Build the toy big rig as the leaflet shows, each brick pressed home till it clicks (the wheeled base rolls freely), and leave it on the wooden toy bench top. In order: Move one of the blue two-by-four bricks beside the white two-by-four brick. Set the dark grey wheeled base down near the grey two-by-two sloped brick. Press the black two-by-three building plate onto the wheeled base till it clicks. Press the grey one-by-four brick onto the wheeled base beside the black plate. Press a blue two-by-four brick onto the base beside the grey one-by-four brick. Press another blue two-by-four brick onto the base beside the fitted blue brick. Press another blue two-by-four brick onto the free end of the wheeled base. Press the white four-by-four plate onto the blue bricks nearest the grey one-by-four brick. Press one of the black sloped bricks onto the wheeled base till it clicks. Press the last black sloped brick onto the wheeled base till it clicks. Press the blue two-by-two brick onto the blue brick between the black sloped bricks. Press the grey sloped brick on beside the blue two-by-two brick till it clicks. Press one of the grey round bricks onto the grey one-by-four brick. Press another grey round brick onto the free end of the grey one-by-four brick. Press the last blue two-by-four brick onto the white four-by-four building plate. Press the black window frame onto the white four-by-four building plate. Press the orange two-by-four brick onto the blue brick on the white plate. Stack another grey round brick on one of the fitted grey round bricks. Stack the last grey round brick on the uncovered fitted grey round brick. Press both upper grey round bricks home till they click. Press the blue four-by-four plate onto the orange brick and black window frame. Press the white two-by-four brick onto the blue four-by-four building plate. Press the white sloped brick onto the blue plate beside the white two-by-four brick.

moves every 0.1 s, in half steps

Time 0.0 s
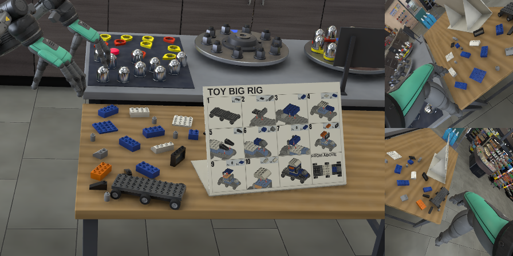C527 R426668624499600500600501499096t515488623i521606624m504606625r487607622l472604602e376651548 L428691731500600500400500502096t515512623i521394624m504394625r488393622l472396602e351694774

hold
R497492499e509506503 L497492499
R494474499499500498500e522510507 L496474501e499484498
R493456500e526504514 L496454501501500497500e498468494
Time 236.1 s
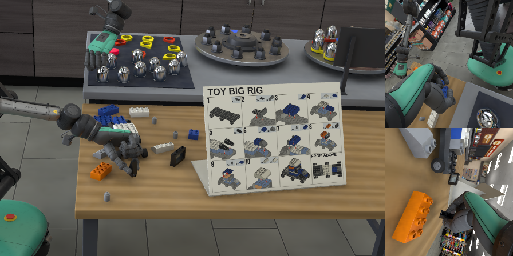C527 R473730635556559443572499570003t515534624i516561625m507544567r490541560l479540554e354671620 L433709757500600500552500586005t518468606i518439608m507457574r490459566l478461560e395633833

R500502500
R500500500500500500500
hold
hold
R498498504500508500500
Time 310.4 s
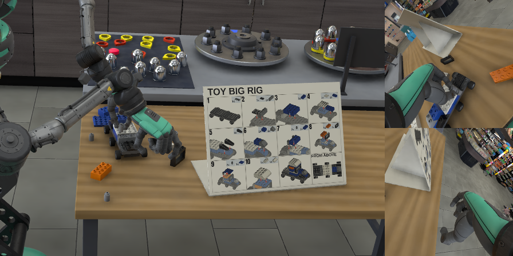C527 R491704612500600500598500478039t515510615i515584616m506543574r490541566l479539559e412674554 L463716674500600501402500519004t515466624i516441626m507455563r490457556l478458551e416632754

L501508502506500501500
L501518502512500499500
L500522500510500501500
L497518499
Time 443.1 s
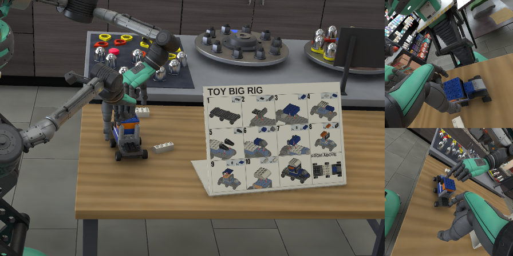C527 R461702638500600500522500598051t515502624i515592625m506544574r490540566l478539560e408673550 L467704689498600500585501553054t515501624i515407625m506457574r490460566l479461559e422649740

R558512449 L502498528500462500500t500495501i500506501r500500499
R537514466 L501500526500462500500t500498500i500501500r499500500
R518508483 L502500528500460500500t500494500i500505500r500500499
L502502528500460500500t500489500i500509500m500500497r500500497l500500498
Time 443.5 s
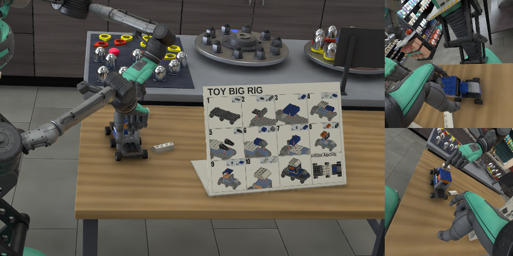C527 R468705632500600500522500598051t515502624i515592625m506544574r490540566l478539560e409672549 L467704695498600500567501575047t515496625i515411626m506457574r490460566l479461559e416649748

L503502527502462499500t500501500i500498500m500500501r500500501l500500501
L502502525502462499500m500500501r500500501l500500501
L501502526500462500500l500500501
L502502528500462500500
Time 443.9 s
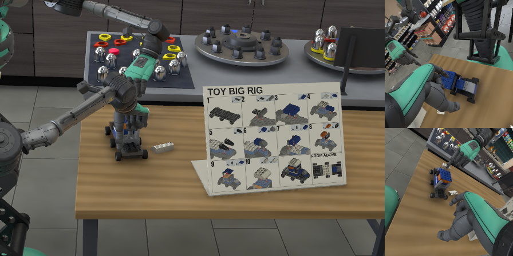C527 R468705632500600500522500598051t515502624i515592625m506544574r490540566l478539560e409672549 L468705700498600500543501590050t515497625i515409626m506457574r490460566l479461560e410650755

L502504528500462500500e467494534
L502506525500460500500e466492532
L502504525502460499500
L502504525502462499500
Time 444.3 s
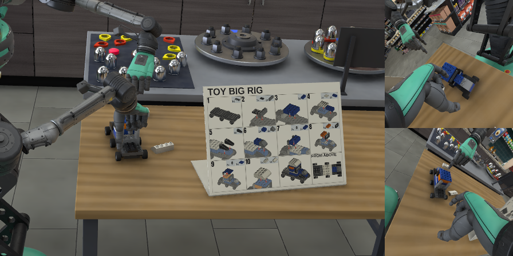C527 R468705632500600500522500598051t515502624i515592625m506544574r490540566l478539560e409672549 L468706706498600500516500599050t515498625i515408626m506457574r490460566l479461560e403648762

L502506528500462500500
L502506528500462500500
L503506527501462497500
L502506525501462497500
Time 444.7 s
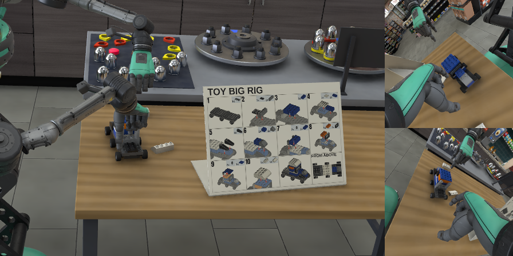C527 R468705632500600500522500598051t515502624i515592625m506544574r490540566l478539560e409672549 L469707712499600500488500599050t515498625i515408626m506457574r490460566l479461560e396648767

L501508526500462500500
L502506525500460500500
L502508525500460500500
L502508525502462499500
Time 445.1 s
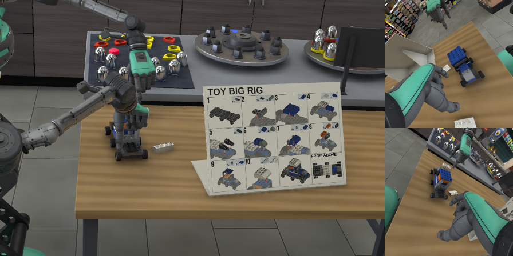C527 R468705632500600500522500598051t515502624i515592625m506544574r490540566l478539560e409672549 L469709717498600500460500592050t515498625i515408626m506457574r490460566l479461560e389646771

L502508525502462499500
L502508525500462500500e474484515
L501510523500462500500
L502510525502462499500
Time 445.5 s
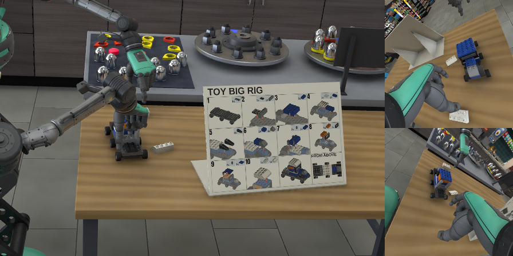C527 R468705632500600500522500598051t515502624i515592625m506544574r490540566l478539560e409672549 L470711722499600500437499577050t515498625i515408626m506457574r490460566l479461560e383644774

L502510525502460499500
L502510525500460500500
L501510523500462500500
L501512523502462499500
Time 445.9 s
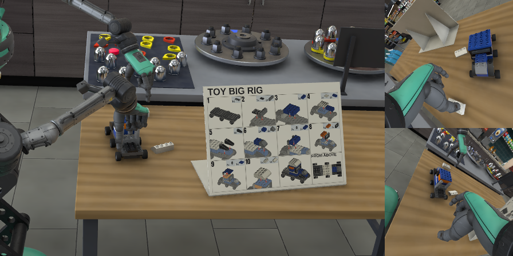C527 R468705632500600500522500598051t515502624i515592625m506544574r490540566l478539560e409672549 L470713727499600500418499557050t515498625i515408626m506457574r490460566l479461560e379643776

L501514523502462499500
L503514522500460500500
L503514522500460500500
L503514522502460499500
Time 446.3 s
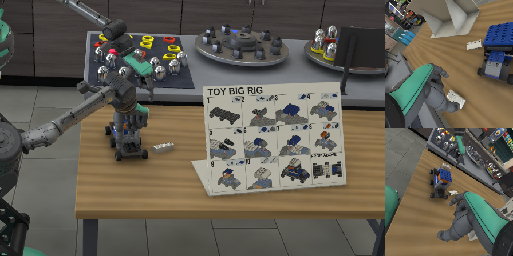C527 R468705632500600500522500598051t515502624i515592625m506544574r490540566l478539560e409672549 L471716732499600500405499531050t515498625i515408626m506457574r490460566l479461560e377643776

L502516521502462499500
L502516521500462500500
L502518518500460500500
L502520518502460499500
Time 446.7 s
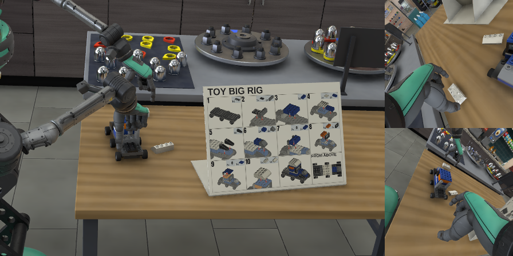C527 R468705632500600500522500598051t515502624i515592625m506544574r490540566l478539560e409672549 L471720736499600500400499503050t515498625i515408626m506457574r490460566l479461560e376644776

L501520516502462499500
L502518513500464500500
L501516509500472500500
L502510506502480499500
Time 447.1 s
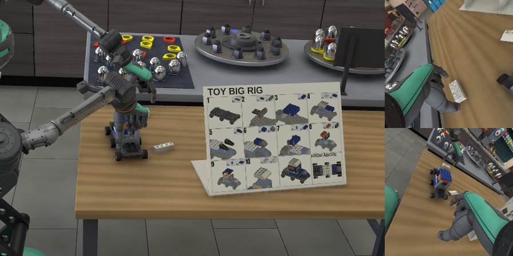C527 R468705632500600500522500598051t515502624i515592625m506544574r490540566l478539560e409672549 L472724739499600500402499481050t515498625i515408626m506457574r490460566l479461560e377648775

L501506504
hold
L499500498500500500500
hold
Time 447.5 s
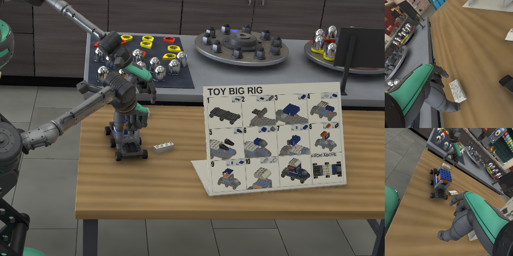C527 R468705632500600500522500598051t515502624i515592625m506544574r490540566l478539560e409672549 L472724739500600500402500478050t515498625i515408626m506457574r490460566l479461560e378648775

L500500500
L500510500e504498499
L498524501499500498500e506500498
L501534502e507510496
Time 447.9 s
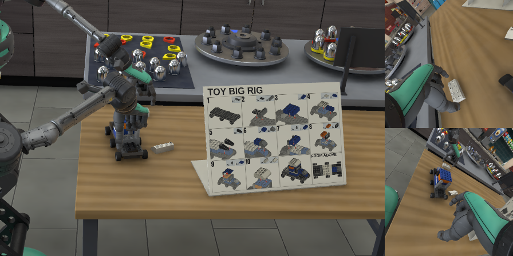C527 R468705632500600500522500598051t515502624i515592625m506544574r490540566l478539560e409672549 L471728739500600500402500478050t515498625i515408626m506457574r490460566l479461560e378648774

L499538503
L500532500
L500522500
L499512498
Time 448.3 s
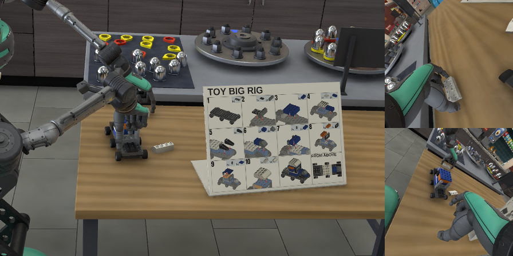C527 R468705632500600500522500598051t515502624i515592625m506544574r490540566l478539560e409672549 L472734739500600500402500478050t515498625i515408626m506457574r490460566l479461560e379651773

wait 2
Lt500499500i500501500
Lt500496500i500503500
hold
Li500503500
Lt500497500i500503500
Lt500497500i500503500
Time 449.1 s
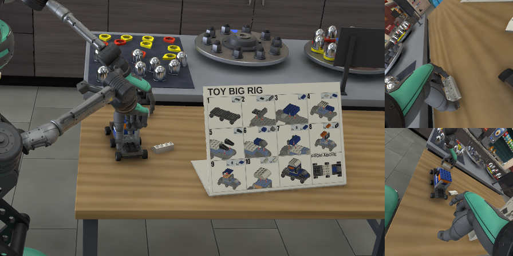C527 R468705632500600500522500598051t515502624i515592625m506544574r490540566l478539560e409672549 L472734739500600500402500478044t515493625i515413626m506457574r490460566l479461560e379651773

Lt500497500i500503500
Lt500497500i500503500
Lt500497500i500503500
Lt500501500i500499500
Lt500493500i500507500m500500499r500500499l500500499
Lt501484499i501516499m500500497r500500497l501500497
Lt502477497i502523497
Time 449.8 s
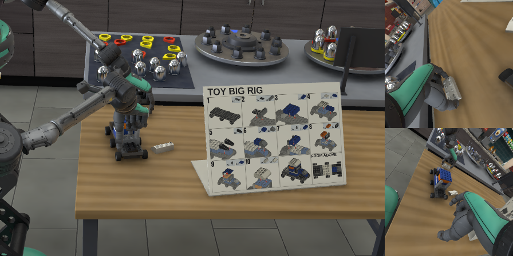C527 R468705632500600500522500598051t515502624i515592625m506544574r490540566l478539560e409672549 L472734740500600500402500478039t515490625i515416626m506457573r490460564l479461558e379651773

Lt501478497m500500497r500500497
Lt501476496i502524496m500500497r500500497l501500497
Lm500500497
Lm500500497r500500497
L500496500m500500497r500500497l500500498
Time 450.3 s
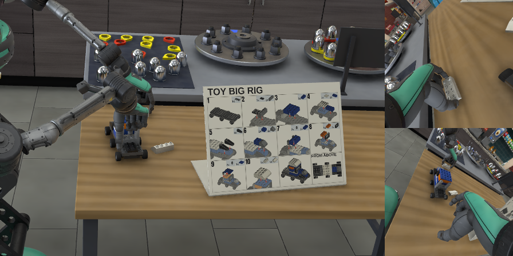C527 R468705632500600500522500598051t515502624i515592625m506544574r490540566l478539560e409672549 L472734740500600500402500478038t515490624i515417625m506457569r490460561l479461555e379651773

L501482497
L501464490i502523497m500500497r500499498l500499498
L498440475500498500500
L496424462502496499500
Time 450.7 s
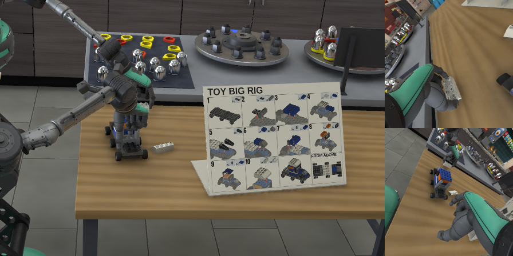C527 R468705632500600500522500598051t515502624i515592625m506544574r490540566l478539560e409672549 L471727737500600500403500477038t515489624i515417626m506457565r491460558l479460552e379649774

L495418443502496499500t502476497m500499498r499499499l500499499
L494424427500496500500
L494432415500496500500
L493444406501496502500m500499499r500499499l500499499e549508479
